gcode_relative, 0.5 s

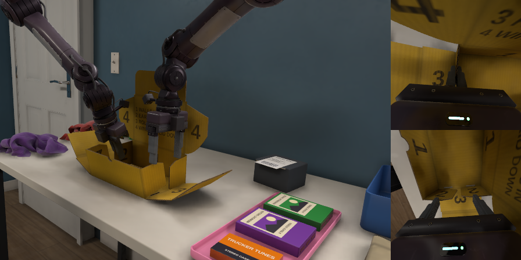R 365 -36 104, -1 0 -100, 100 0 -1, 82. L 403 205 47, 40 0 -91, 0 -100 0, 2. Base. Camera -201 -568 330, 78 60 -19, 62 -78 6

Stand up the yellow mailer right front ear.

T1 G91 G1 X7.3 Y0.4 Z-13.1 A-0.2 B-0.1 C0.1 S60.3
T2 G91 G1 X-0.4 Y-0.2 Z0.3 A0.0 B0.0 C0.0 S3.6
